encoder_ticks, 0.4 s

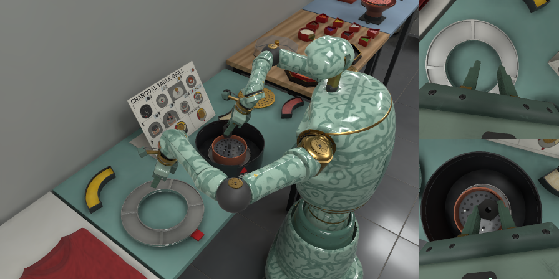R joints 104 12 -91 114 -147 105 53, 465 33 127, 41 12 -90, 28 -96 0, 33. L joints 121 67 -109 101 -127 86 31, 574 411 140, 36 12 -92, 34 -94 1, 34. Torso joints 235. Base. Camera 18 1128 1130, 32 -67 -67, -90 -44 0
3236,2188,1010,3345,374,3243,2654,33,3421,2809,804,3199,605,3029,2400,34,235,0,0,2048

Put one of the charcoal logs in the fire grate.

3230,2185,1006,3338,371,3239,2654,0,3421,2809,804,3199,605,3029,2400,34,235,0,0,2048
